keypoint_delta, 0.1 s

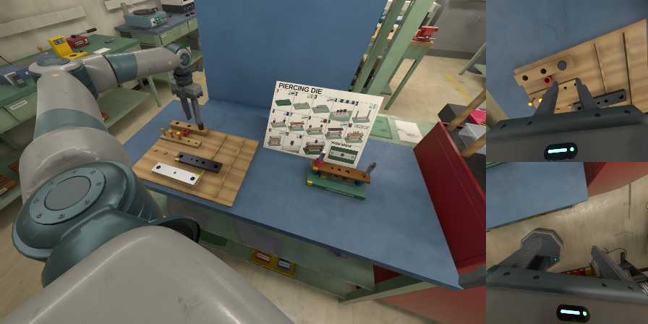R 468 405 17, 0 100 0, 74 0 -67, 128. L -226 504 709, 1 100 0, 86 -1 -51, 44. Base. Head 42 48. Camera 638, 0 75 66, 100 0 0

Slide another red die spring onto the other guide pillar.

L448519521502500510494499493
